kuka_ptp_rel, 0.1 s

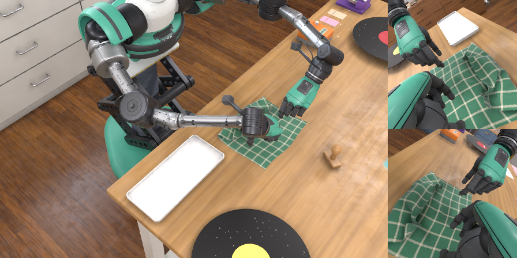R joints 90 22 -51 58 93 -92 -51, 626 -86 856, -15 0 -99, 8 100 -1, 24, tips 15 20 124, 15 74 126, 6 44 74, -10 41 66, -21 39 59. L joints 105 24 -84 54 121 -82 -57, 627 72 857, -15 1 -99, -3 100 2, 24, tips 15 -19 124, 15 -74 125, 6 -44 74, -10 -40 66, -21 -39 60. Torso joints 128. Base. Camera 982 -756 1773, -44 47 -77, 73 68 0

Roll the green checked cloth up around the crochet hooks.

R: PTP_REL {A1 1.10, A2 -1.52, A3 -0.12, A4 -4.01, A5 -1.32, A6 1.51, A7 -2.59}
R: GRIP(24.5)
L: PTP_REL {A1 -0.09, A2 -2.01, A3 0.32, A4 -4.33, A5 -1.08, A6 0.66, A7 -2.35}
L: GRIP(24.0)
